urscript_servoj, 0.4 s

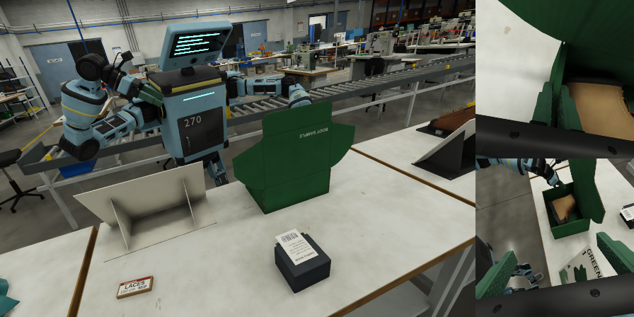R joints 82 61 -17 114 -60 92 -9, 363 -259 488, 26 75 -61, 94 -33 -1, 110. L joints 101 46 -107 86 -110 42 36, 630 274 115, 55 -16 -82, -27 -96 0, 9. Torso joints 500. Base. Camera 1171 -470 636, -76 46 -46, 57 81 -12
servoj([1.4242, 1.0734, -0.2946, 1.9888, -1.0457, 1.6133, -0.1564]) # right
rq_move(0) # right
servoj([1.7606, 0.8006, -1.8677, 1.4947, -1.9132, 0.7275, 0.6246]) # left
rq_move(234) # left
set_torso([0.500])
set_base([0.000, 0.000, 0.0000])

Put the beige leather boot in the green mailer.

servoj([1.4246, 1.0722, -0.2955, 1.9884, -1.0464, 1.6133, -0.1566]) # right
servoj([1.7148, 0.7479, -1.8104, 1.1933, -1.6698, 0.6980, 0.2704]) # left
rq_move(254) # left
set_base([0.000, 0.000, 0.0001])
